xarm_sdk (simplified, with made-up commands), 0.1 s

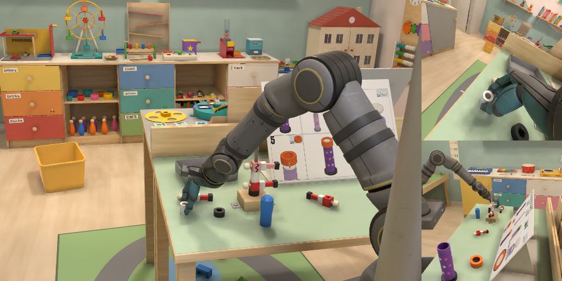R 570 164 19, 8 33 -94, 97 -23 0, 15, tips 12 24 105, 18 53 105, 4 49 105. Base. Camera -361 519 547, 86 -38 -34, -40 -92 3
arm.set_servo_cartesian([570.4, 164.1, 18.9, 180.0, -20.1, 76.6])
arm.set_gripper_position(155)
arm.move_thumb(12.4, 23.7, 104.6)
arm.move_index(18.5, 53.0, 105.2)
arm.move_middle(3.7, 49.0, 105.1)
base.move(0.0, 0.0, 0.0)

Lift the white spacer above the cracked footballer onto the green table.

arm.set_servo_cartesian([570.5, 163.9, 19.0, 180.0, -20.0, 76.7])
arm.set_gripper_position(174)
arm.move_thumb(12.3, 22.7, 104.6)
arm.move_index(18.4, 54.5, 105.2)
arm.move_middle(3.7, 50.6, 105.2)
